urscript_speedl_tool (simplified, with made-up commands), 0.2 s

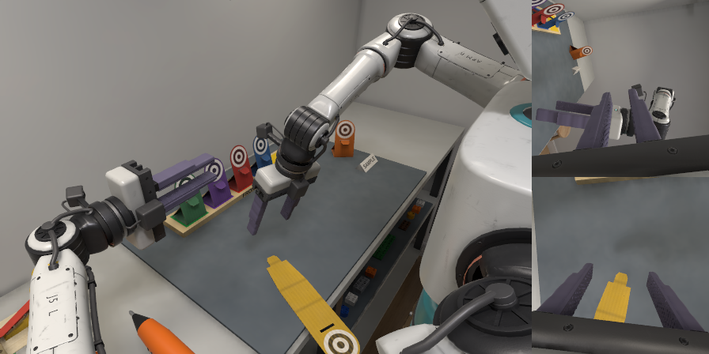R 5 484 585, -24 95 21, 79 6 61, 84. L -109 313 523, 64 -1 77, -1 -100 -1, 26. Base. Camera 1412, 0 53 84, 100 1 0

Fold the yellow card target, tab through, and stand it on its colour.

right: speedl(in_tool([-0.272, -0.028, -0.019, -0.17, -0.66, 0.29]), a=5)
right: rq_move(88)
left: speedl(in_tool([0.000, 0.000, 0.000, 0.00, 0.00, 0.00]), a=5)
left: rq_move(203)
set_base([0.000, 0.000, 0.00])
